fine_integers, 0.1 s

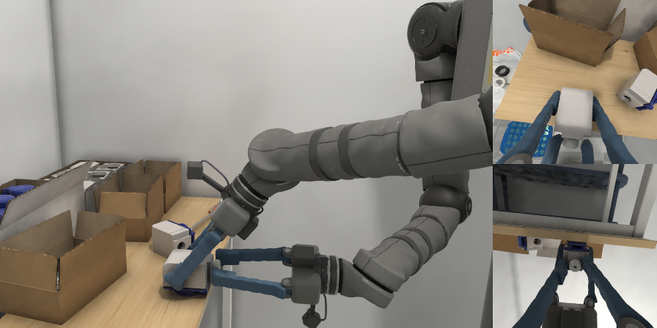R 558 -203 47, 83 -56 0, 54 80 -26, 32. L 615 -240 40, 51 -34 -79, -56 -83 0, 54. Camera 852 421 389, -46 -86 -23, -88 47 2
55789,-20299,4670,2587,15861,-6706,3166,61504,-23997,3978,26817,-8211,9254,5446

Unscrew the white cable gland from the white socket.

55706,-20250,4666,5110,14962,-4125,3166,61468,-24024,3974,26817,-8216,9246,4400
